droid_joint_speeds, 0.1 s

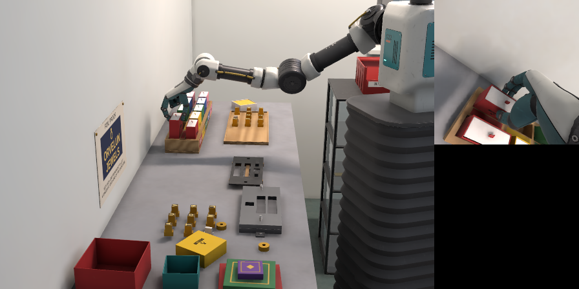R joints 45 28 52 18 -62 3, 616 -519 119, 1 0 -100, 94 -34 1, 31, tips 15 24 124, 24 70 125, 6 70 125, -10 43 56, -22 42 51. Torso joints 387. Base. Camera 1003 1470 738, -25 -91 -34, -96 26 0

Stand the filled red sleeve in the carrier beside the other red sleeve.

[0.02, -0.02, -0.21, 0.01, 0.19, -0.06, 0.83, 0.000, 0.000, 0.000, 0.000, 0.000, 0.000, 0.000, 0.000, 0.000, 0.000, 0.000, 0.000, 0.000, 0.000, 0.000, 0.000, 0.000, 0.000, 0.00]
